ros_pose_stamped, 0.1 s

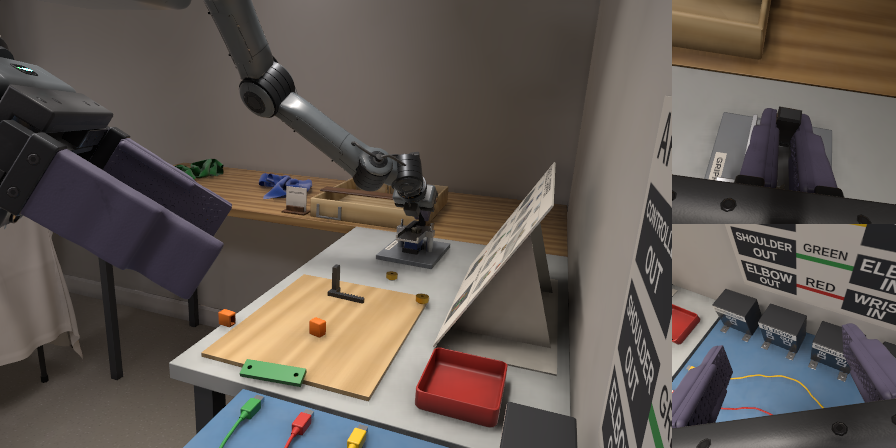R 374 -435 1178, 79 27 -55, 38 -92 9, 94. L 426 641 915, 15 76 -63, 98 -20 0, 15. Base. Camera 506 -677 1263, -22 94 -28, 97 23 3
right_pose: {position: {x: 0.3740, y: -0.4350, z: 1.1778}, orientation: {x: -0.860, y: -0.189, z: -0.472, w: 0.053}}
right_gripper: {position: 0.0940}
left_pose: {position: {x: 0.4263, y: 0.6406, z: 0.9149}, orientation: {x: -0.698, y: -0.570, z: -0.334, w: 0.275}}
left_gripper: {position: 0.0148}
base: {forward: 0.0000, left: 0.0000, turn_left: 0.000}

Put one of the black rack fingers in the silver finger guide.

right_pose: {position: {x: 0.3738, y: -0.4348, z: 1.1776}, orientation: {x: -0.860, y: -0.189, z: -0.472, w: 0.053}}
left_pose: {position: {x: 0.4261, y: 0.6391, z: 0.9115}, orientation: {x: -0.699, y: -0.570, z: -0.334, w: 0.275}}
left_gripper: {position: 0.0000}
base: {forward: 0.0000, left: 0.0001, turn_left: 0.000}
